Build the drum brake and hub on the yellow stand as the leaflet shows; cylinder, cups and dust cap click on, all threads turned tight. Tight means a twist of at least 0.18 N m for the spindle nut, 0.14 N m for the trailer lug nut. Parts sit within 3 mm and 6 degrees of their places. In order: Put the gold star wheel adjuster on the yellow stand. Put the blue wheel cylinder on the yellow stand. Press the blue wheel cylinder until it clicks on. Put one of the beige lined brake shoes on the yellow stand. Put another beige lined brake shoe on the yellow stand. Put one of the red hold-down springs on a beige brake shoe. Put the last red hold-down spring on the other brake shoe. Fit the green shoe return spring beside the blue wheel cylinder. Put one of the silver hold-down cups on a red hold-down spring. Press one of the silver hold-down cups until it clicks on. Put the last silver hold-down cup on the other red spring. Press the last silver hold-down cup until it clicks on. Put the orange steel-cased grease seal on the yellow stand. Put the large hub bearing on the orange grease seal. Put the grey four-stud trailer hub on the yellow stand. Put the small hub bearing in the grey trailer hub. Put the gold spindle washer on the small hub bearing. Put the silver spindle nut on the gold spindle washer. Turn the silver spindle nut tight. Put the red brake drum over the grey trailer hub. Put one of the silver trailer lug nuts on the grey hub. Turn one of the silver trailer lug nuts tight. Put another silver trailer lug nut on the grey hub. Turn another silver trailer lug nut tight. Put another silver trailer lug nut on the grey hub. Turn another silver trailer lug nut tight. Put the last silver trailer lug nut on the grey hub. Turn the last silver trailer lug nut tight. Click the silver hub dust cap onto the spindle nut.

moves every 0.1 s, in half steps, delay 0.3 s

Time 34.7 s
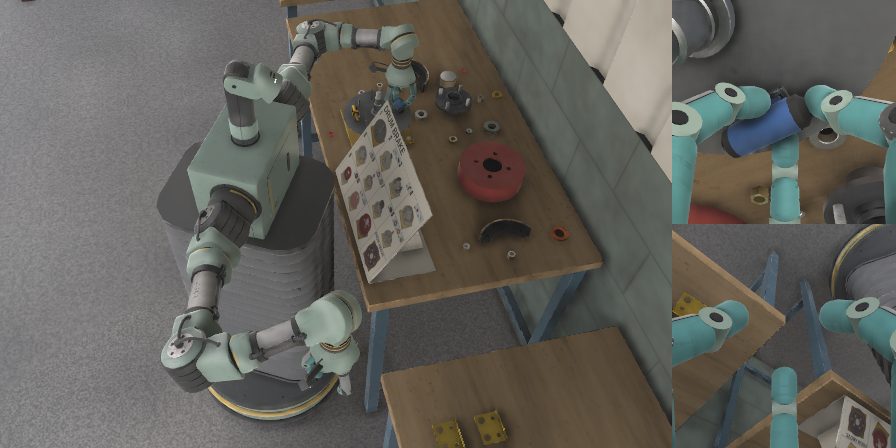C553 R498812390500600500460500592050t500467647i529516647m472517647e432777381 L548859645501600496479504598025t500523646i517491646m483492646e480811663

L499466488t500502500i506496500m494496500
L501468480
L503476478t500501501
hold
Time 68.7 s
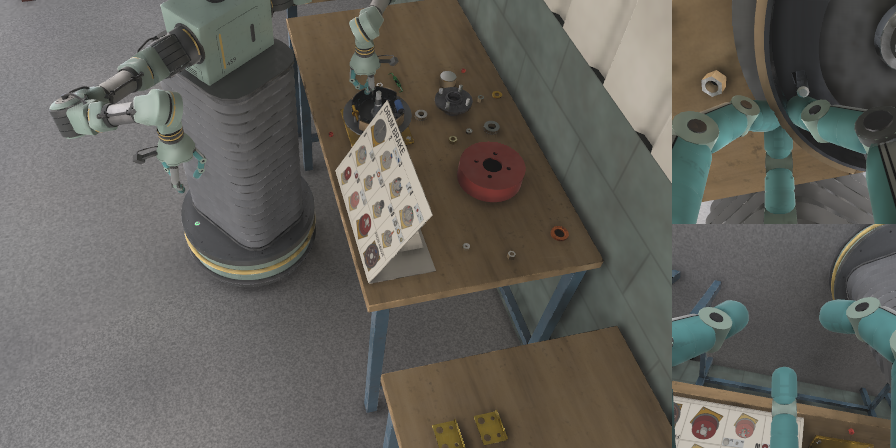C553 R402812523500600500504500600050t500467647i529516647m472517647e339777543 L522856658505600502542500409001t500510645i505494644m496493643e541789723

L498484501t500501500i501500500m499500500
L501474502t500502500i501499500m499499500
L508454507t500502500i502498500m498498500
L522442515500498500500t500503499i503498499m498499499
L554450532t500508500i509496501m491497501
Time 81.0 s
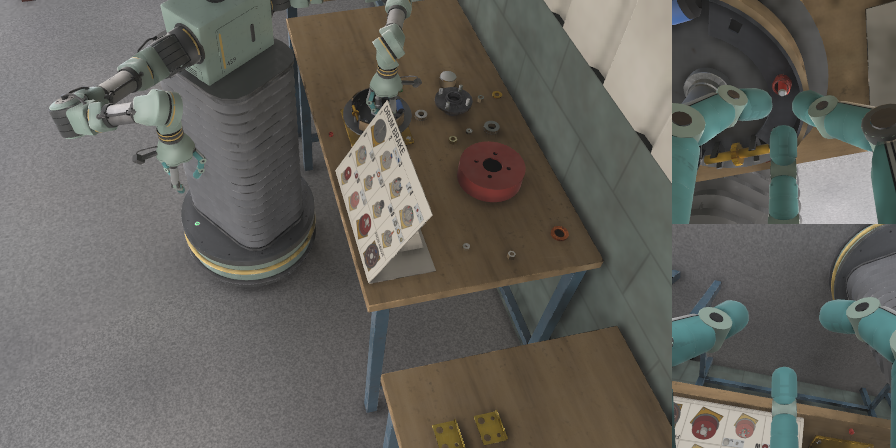C553 R402812523500600500504500600050t500467647i529516647m472517647e338777543 L535845620500600500547500412017t500515646i516491646m486491646e541783691

L384532526500478500500
L386552525501478502500
L392564524499478503500
L399572523499478503500
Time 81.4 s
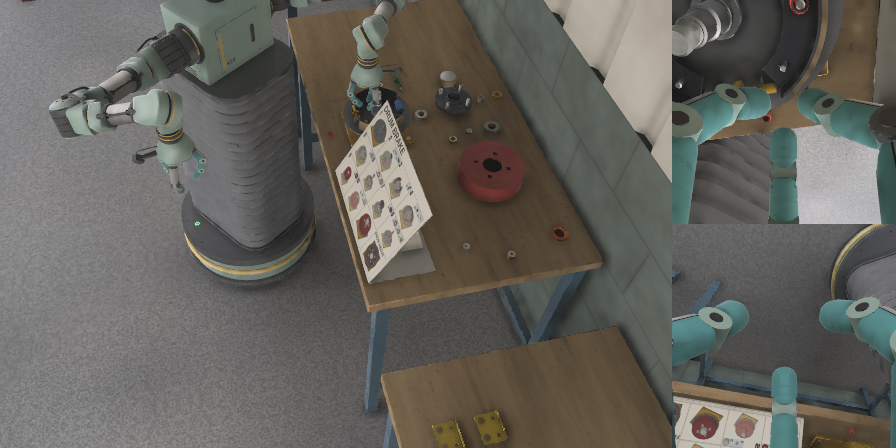C553 R402812523500600500504500600050t500467647i529516647m472517647e338777543 L516841624501600500557499418021t500519646i516491646m484491646e541781690

L417570520498482501500
L438562515500484500500
L465540510
hold
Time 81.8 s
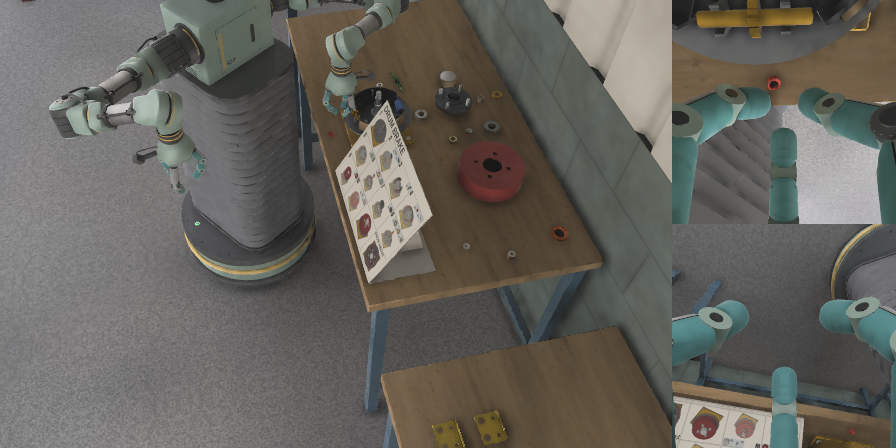C553 R402812522500600500504500600050t500467647i529516647m472517647e338777543 L500852627500600500566500425021t500519646i516491646m484491646e541788685

hold
L499500503
hold
hold
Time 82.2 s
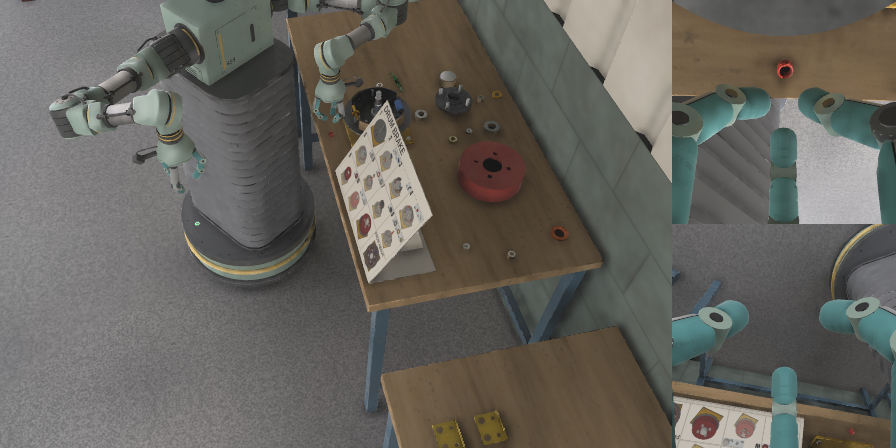C553 R402812522500600500504500600050t500467647i529516647m472517647e338777543 L494858628500600500570500428021t500519646i516491646m484491646e540795681

L501522502t500504500i504497500m496498500
L500546500
L500568500
L500574500498500501500
L499568503
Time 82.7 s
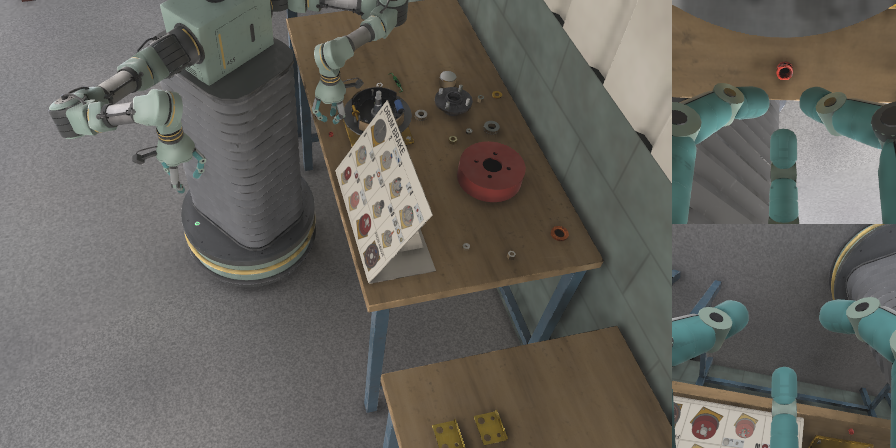C553 R402812523500600500504500600050t500467647i529516647m472517647e338777543 L494860628500600500570500428025t500521646i518490646m483490646e540796681

L499556503
L499534503
hold
hold
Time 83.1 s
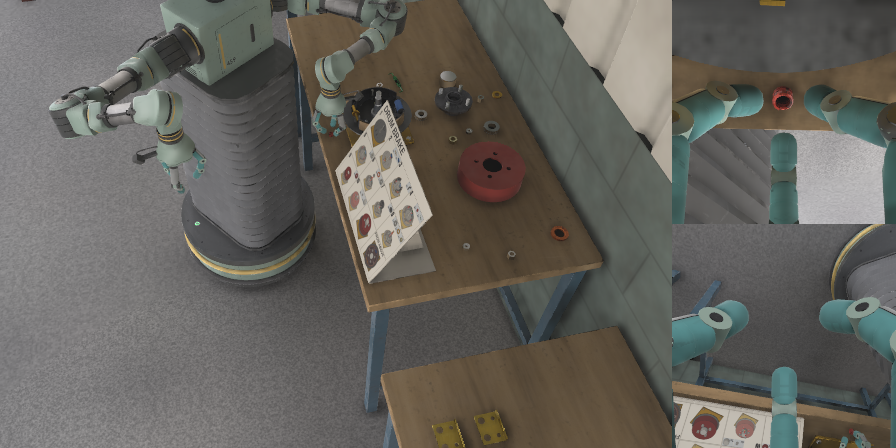C553 R402812523500600500504500600050t500467647i529516647m472517647e338777543 L494874628500600500570500428030t500523646i520488646m480489646e540806681

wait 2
Lt500496500i497502500m503502500
hold
Lt500496500i497502500
Lt500496500i496502500m503502500
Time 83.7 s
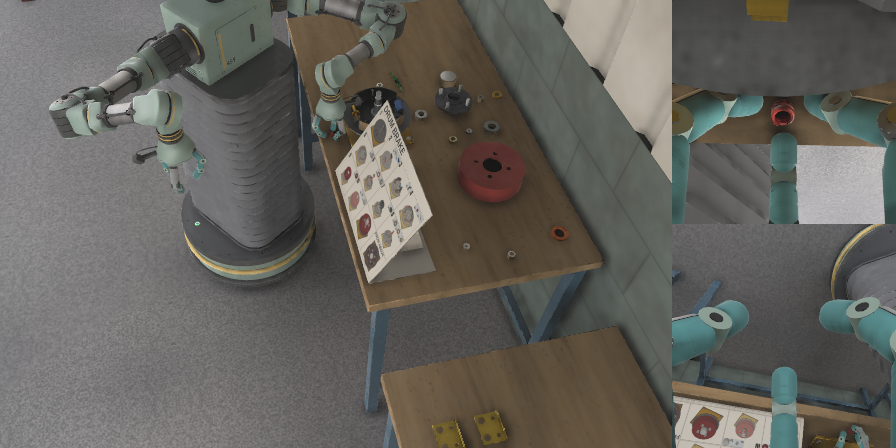C553 R402812523500600500504500600050t500467647i529516647m472517647e338777543 L494876628500600500570500428030t500523646i520488646m480489646e540807681

Lt500496500m503502500
Lt500496500i496502500m503502500
Lt500496500i496502500m503502500
Lt500496500i496502500m503502500
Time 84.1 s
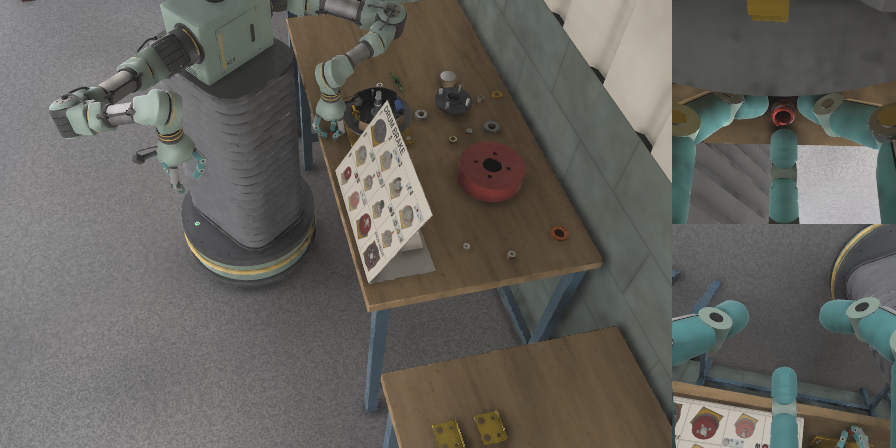C553 R402812523500600500504500600050t500467647i529516647m472517647e338777543 L494876628500600500570500428020t500517646i516491646m484491646e540807681

Lt500496500i496502500m504502500
Lt500499500i499501500m501500500
Lt500496498i494504497m506503497
Lt500492495i489507493m511506493
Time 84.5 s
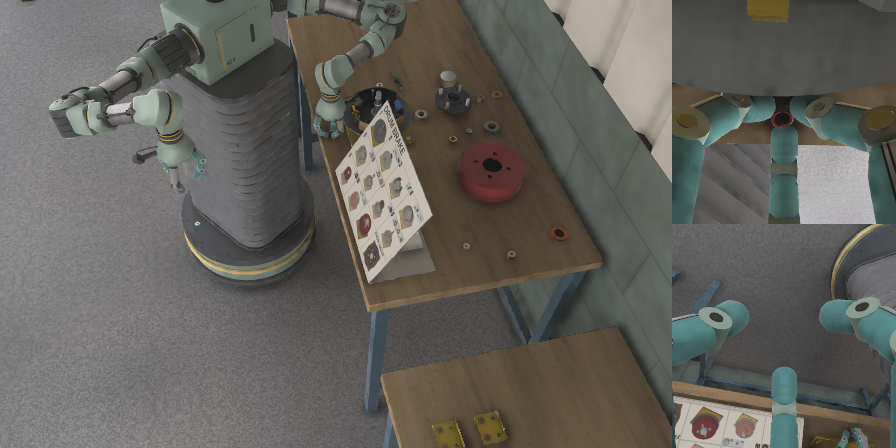C553 R402812523500600500504500600050t500467647i529516647m472517647e338777543 L494876628500600500570500428012t500513647i512492647m487493646e540807681

Lt500490494i487508491m513508492
Li488507492
L499494503i488506493
L499488503i489505494
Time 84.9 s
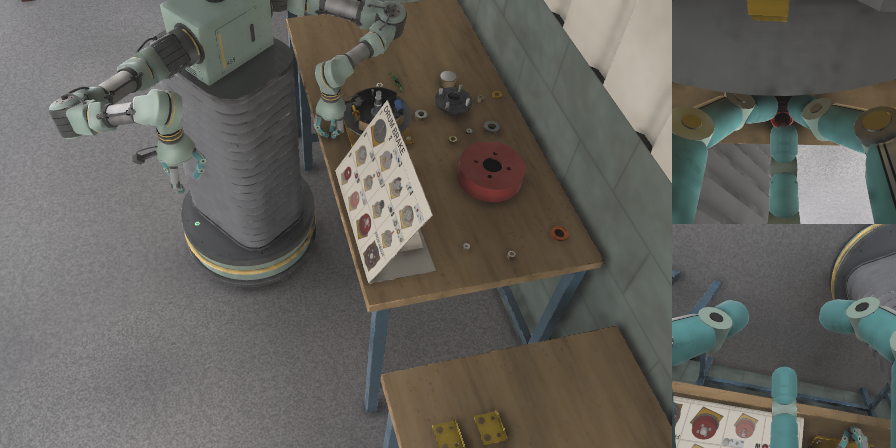C553 R402812523500600500504500600050t500467647i529516647m472517647e338777543 L494876628500600500570500428010t500511646i511494646m488493646e540807681

L499476503e504476498
L499466503e504470498
L499458503e504466498
L499452503e503470501
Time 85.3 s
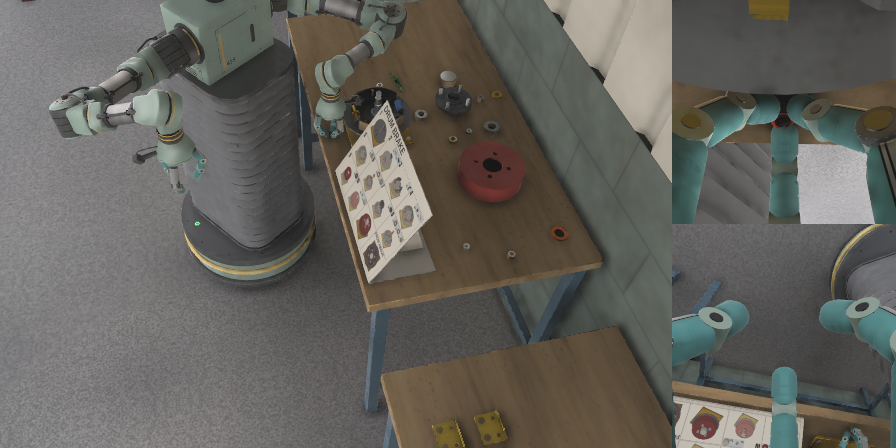C553 R402812523500600500504500600050t500467647i529516647m472517647e338777543 L494876628500600500570500428009t500511646i511494645m488493646e540807681

L501458502
L499472503
hold
L499496503
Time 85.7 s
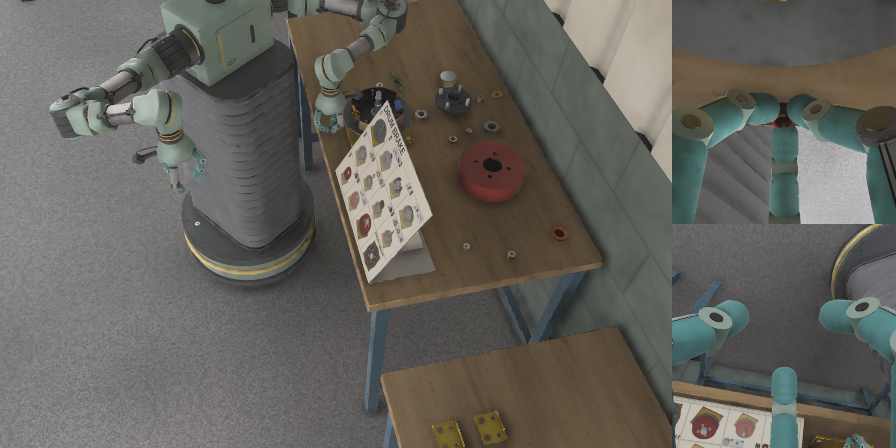C553 R402812523500600500504500600050t500467647i529516647m472517647e339777543 L494869628500600500570500428009t500511646i511494645m488493646e540801681

hold
hold
L507466508
L516434517
L536410533500502500500
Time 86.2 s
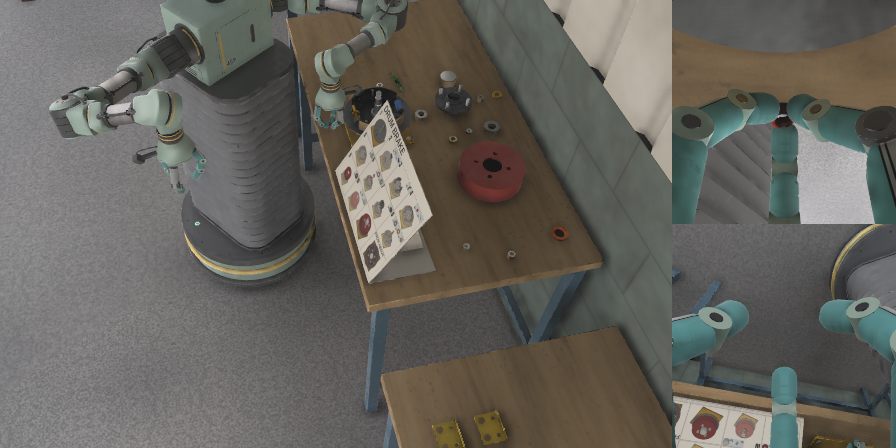C553 R402812523500600500504500600050t500467647i529516647m472517647e339777543 L494866628500600500570500428009t500511646i511494645m488493646e540799681

L555406548
L573410560
L584420571i488504494
L591430576500502500500
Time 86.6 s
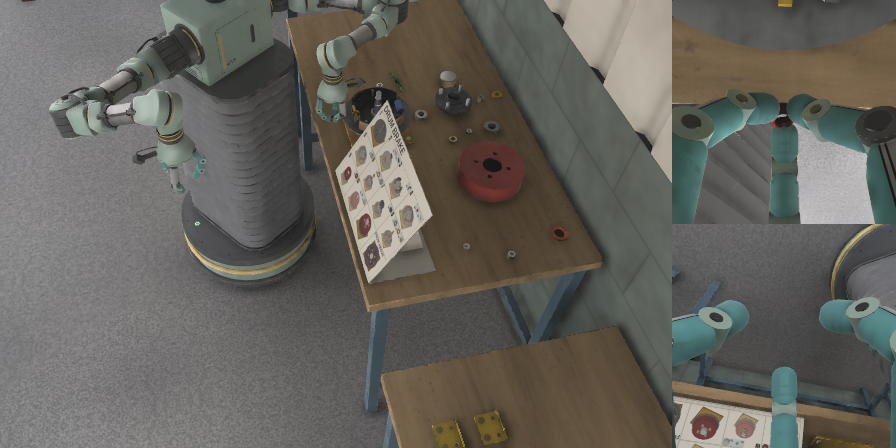C553 R402812522500600500504500600050t500467647i529516647m472517647e339777543 L498856631500600500569500428009t500511646i511494645m488493646e542791688

L592440578
L592470578502502499500
L587506573502502499500
L567540557
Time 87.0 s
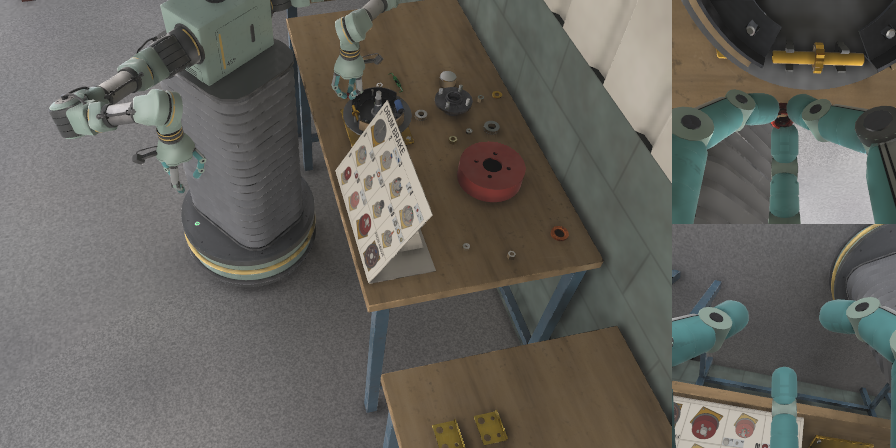C553 R402812523500600500504500600050t500467647i529516647m472517647e339777543 L510844641500600500569500428009t500511645i510493646m488494646e542784704

L542558536
L518546517
hold
hold
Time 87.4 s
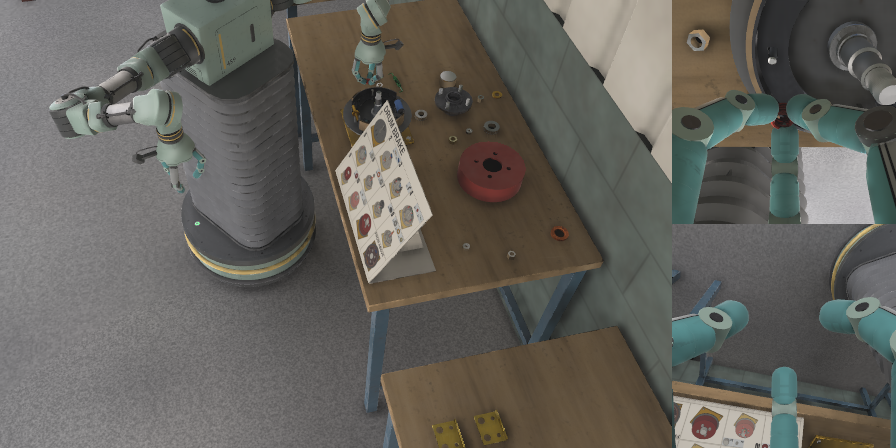C553 R402812523500600500504500600050t500467647i529516647m472517647e339777543 L525842653500600500568500427009t500511645i510493646m488494646e540784722

hold
hold
L499498503t500492496i489506494m514507492
L499502503
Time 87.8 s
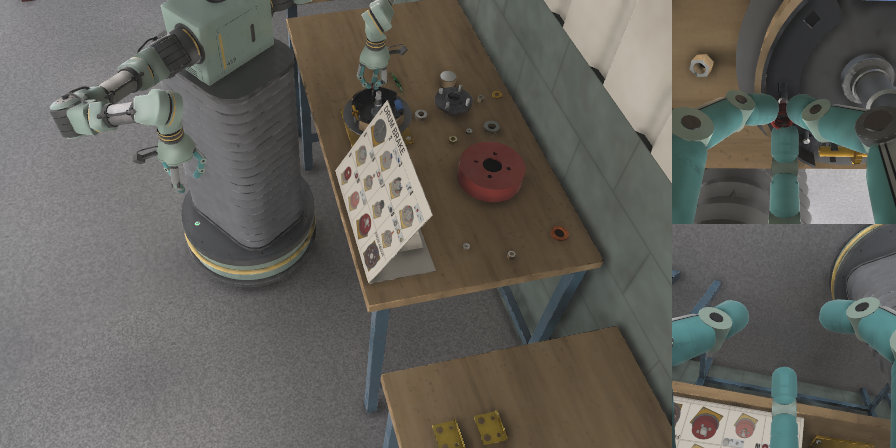C553 R402812523500600500504500600050t500467647i529516647m472517647e339777543 L528849655500600500568500427009t500511645i510493646m488494646e540787724

L501508502
L501516502
L501520502
L499518503
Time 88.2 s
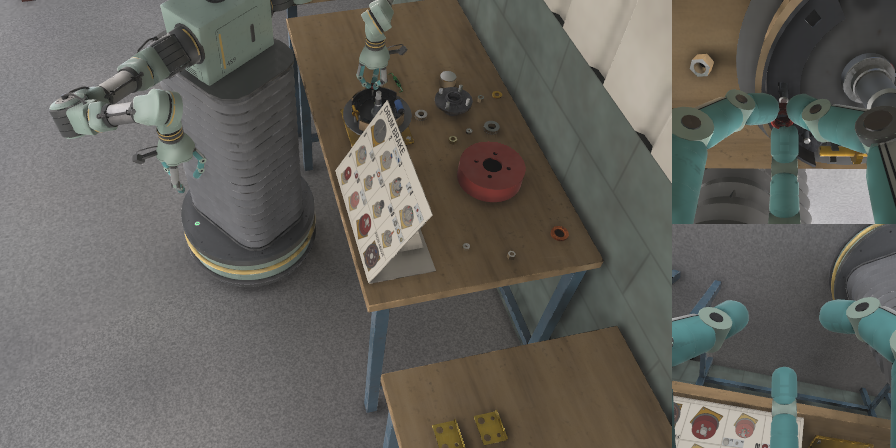C553 R402812523500600500504500600050t500467647i529516647m472517647e339777543 L528849655500600500568500427009t500511645i510494646m488493646e540787724

hold
hold
L498500501
hold
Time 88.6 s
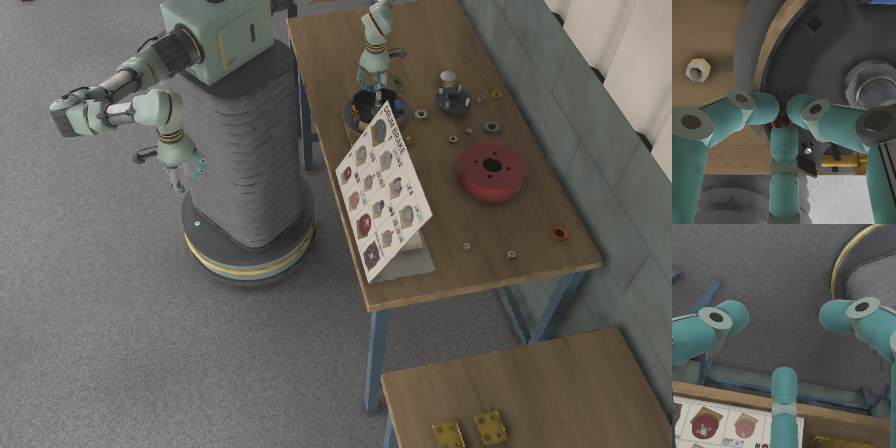C553 R402812523500600500504500600050t500467647i529516647m472517647e339777543 L528852655500600500568500427009t500511645i510494646m488493646e540789724

hold
L499498503
hold
Lt500496498i494502497m507504496
L499496503t500501500i499500500m501500500
L499490503t500501500i501499500m499499500
L499482503t500502500i502499500m498499500
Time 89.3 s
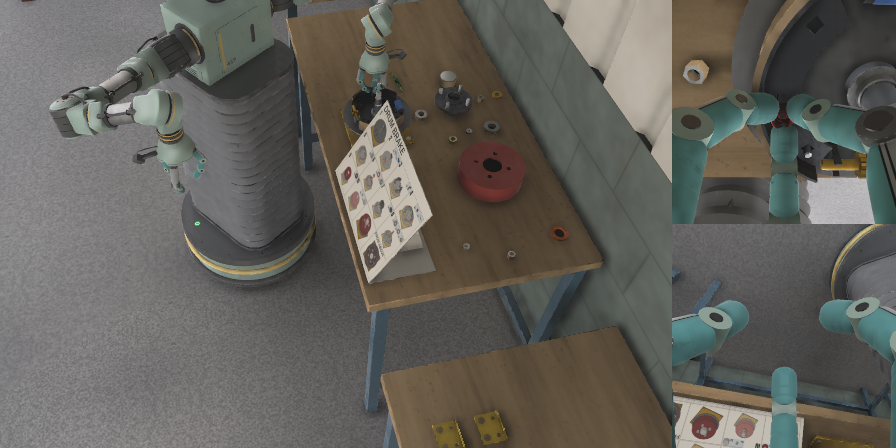C553 R402812523500600500504500600050t500467647i529516647m472517647e339777543 L528853655500600500568500427009t500511645i510494646m488493646e540789724

L499464503t500503500i503498500m497498500
L501446502
L506436511500494500500t500503500i502499500m499499500
L512444527500484500500t500503500i502499500
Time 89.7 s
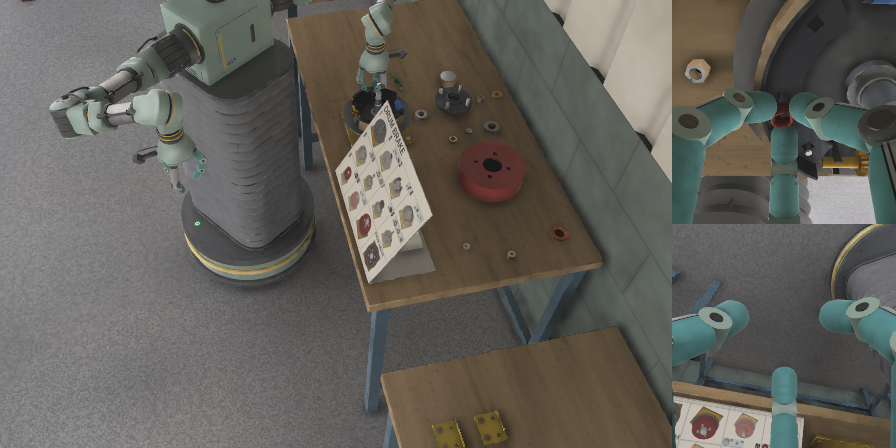C553 R402812523500600500504500600050t500467647i529516647m472517647e339777543 L528851655500600500568500427014t500513646i512492646m486492646e540788724

L521466543500472500500
L527492554500462500500t500502500
L530514559500458500500
L531526561500456500500m499500500
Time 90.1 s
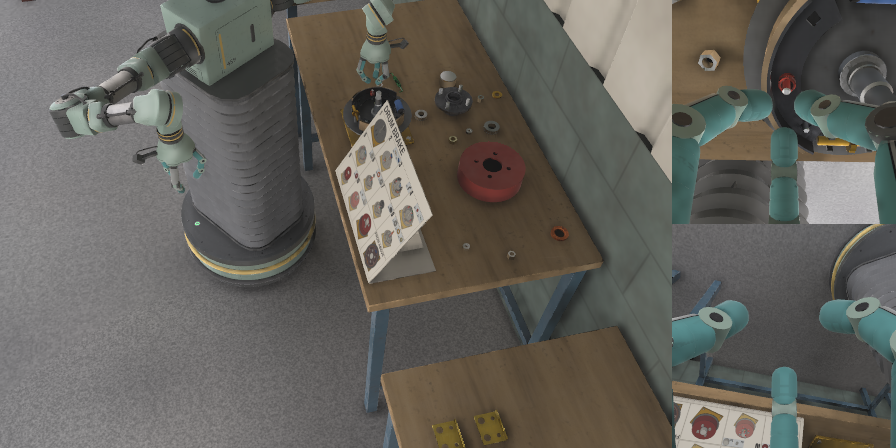C553 R402812523500600500504500600050t500467647i529516647m472517647e339777543 L529842656500600500570500429019t500517646i515491646m484491646e539785726

L531530561500456500500i501500500
L530530559500454500500
L530530559500454500500
L527530558500454500500
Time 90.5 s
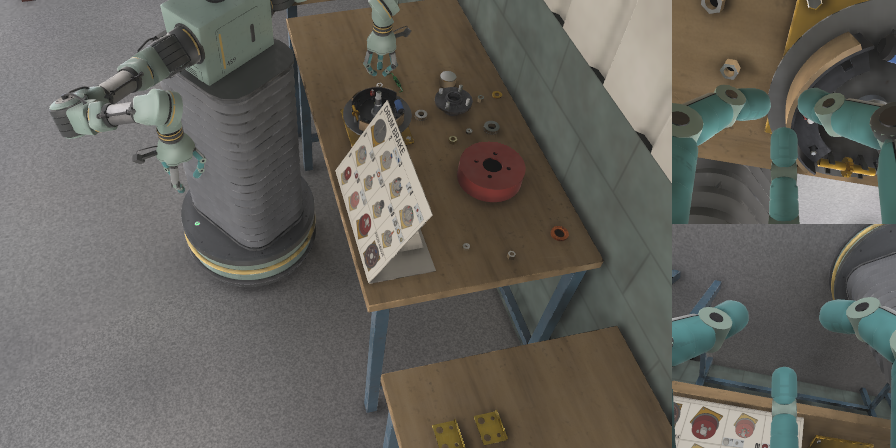C553 R402812523500600500504500600050t500467647i529516647m472517647e339777543 L535844667500600500587500450021t500519646i516491646m484491646e535788739

L529528557500456500500
L529528557500456500500
L530528559500456500500
L530530559502456499500
